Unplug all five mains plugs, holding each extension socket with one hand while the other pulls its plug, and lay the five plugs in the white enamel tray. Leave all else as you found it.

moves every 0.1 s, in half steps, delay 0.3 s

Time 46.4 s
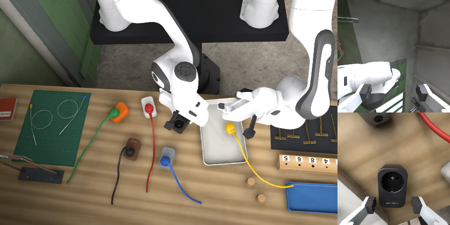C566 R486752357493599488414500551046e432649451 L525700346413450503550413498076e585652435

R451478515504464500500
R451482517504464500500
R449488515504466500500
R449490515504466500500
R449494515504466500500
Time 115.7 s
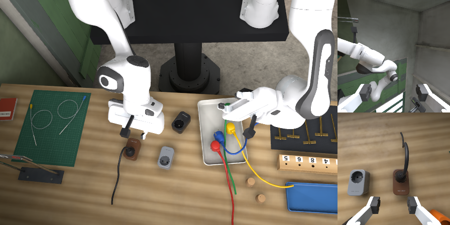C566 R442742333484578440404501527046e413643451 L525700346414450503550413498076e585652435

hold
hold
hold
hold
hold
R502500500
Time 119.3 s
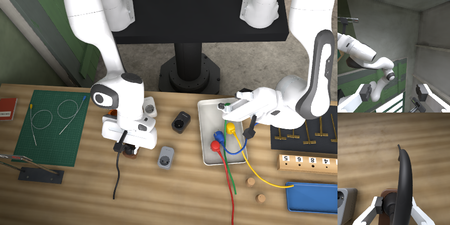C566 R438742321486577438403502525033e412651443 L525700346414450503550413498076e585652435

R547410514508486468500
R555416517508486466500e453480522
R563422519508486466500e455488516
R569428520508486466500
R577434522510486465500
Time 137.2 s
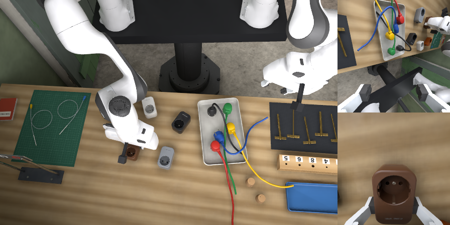C566 R440766331497599487404500526050e398663435 L564711361442582502418442503076e584626471

hold
hold
R500482502
R500458502500500500516
R501426510
R499410524
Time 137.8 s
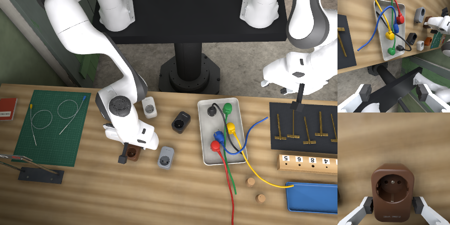C566 R440765331497599487404500526064e398662435 L564711361442582502418442503076e584626471

R501408550
R502420574e489422567
R503434588
R503444592
R505456590
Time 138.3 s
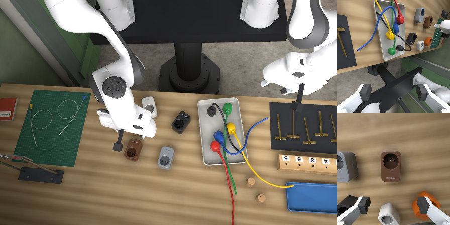C566 R440743342497599486404500526080e397645448 L564711361442582502418442503076e584626471

R502466578
R499480554
R500490532
R499498516
L500500500
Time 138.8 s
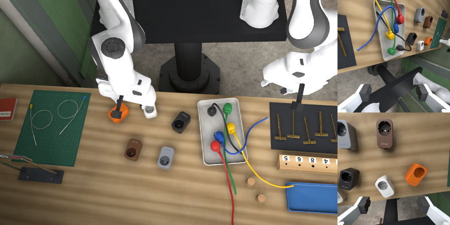C566 R441731363497599485404501526080e401630468 L564711361442582502418442503076e584626471

hold
hold
hold
hold
hold
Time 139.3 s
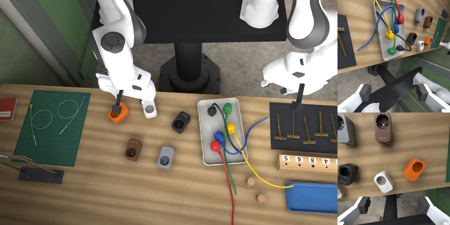C566 R441731365497599486404500526080e401629470 L564711361442582502418442503076e584626471

hold
hold
hold
hold
hold
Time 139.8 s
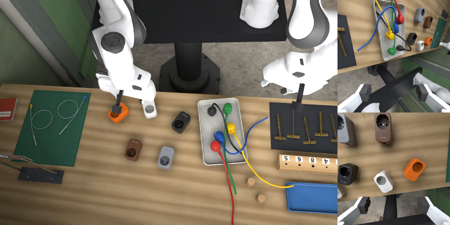C566 R441731365497599487404500526080e401629470 L564711361442582502418442503076e584626471

hold
hold
hold
hold
hold
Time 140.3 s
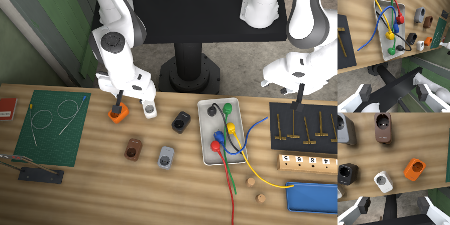C566 R441731365497599487404500526080e401629470 L564711361442582502418442503076e584626471

done
